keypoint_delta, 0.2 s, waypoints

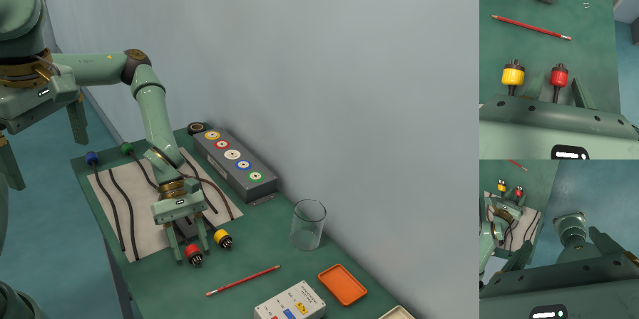R -259 327 447, 0 100 0, -40 0 -92, 110. L -84 654 565, 31 74 -60, -88 -1 -47, 52. Camera 1525, 2 58 81, 100 -3 0

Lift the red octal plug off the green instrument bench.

R500500500 L500501500
